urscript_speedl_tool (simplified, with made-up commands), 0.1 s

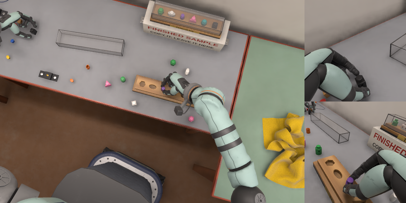R 39 1025 198, -51 86 -11, -25 -2 97, 2, tips 13 28 105, 13 48 106, 5 37 56. L -424 1048 407, 48 85 -20, -39 0 -92, 16, tips 13 -19 105, 13 -60 105, 5 -37 62. Base. Camera 1070, 0 99 15, 100 0 0

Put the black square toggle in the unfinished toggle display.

right: speedl(in_tool([-0.009, 0.005, 0.014, 0.00, 0.00, 0.00]), a=5)
right: rq_move(254)
right: set_thumb([0.000, 0.000, 0.000])
right: set_index([0.000, 0.000, 0.000])
right: set_middle([0.000, 0.000, 0.000])
left: speedl(in_tool([0.000, 0.000, 0.000, 0.00, 0.00, 0.00]), a=5)
left: rq_move(203)
left: set_thumb([0.000, 0.000, 0.000])
left: set_index([0.000, 0.000, 0.000])
left: set_middle([0.000, 0.000, 0.000])
set_base([0.000, 0.000, 0.00])
